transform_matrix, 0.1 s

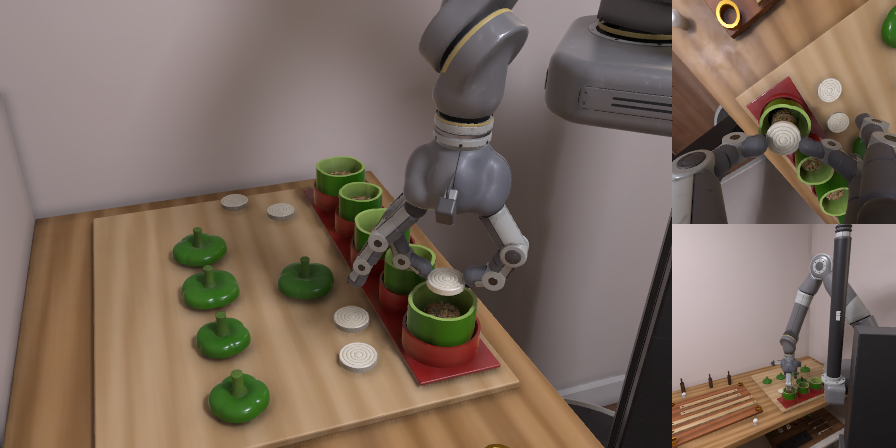R 216 373 118, 2 0 -100, 100 9 2, 36, tips 0 -32 158, 30 100 174, 0 28 160, -30 101 173. Base. Camera 62 1021 569, 36 -79 -50, -91 -41 -1
matrix: -0.087 0.996 0.018 0.216 0.996 0.087 0.002 0.373 0.001 0.018 -1.000 0.118; gripper: 0.036; thumb: 0.000 -0.032 0.158; index: 0.030 0.100 0.174; middle: 0.000 0.028 0.160; ring: -0.030 0.101 0.173
base: 0.000 0.000 0.000

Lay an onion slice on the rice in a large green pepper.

matrix: -0.086 0.996 0.018 0.218 0.996 0.086 0.002 0.372 0.001 0.018 -1.000 0.108; gripper: 0.022; thumb: 0.000 -0.029 0.157; middle: 0.000 0.023 0.158; ring: -0.030 0.100 0.174
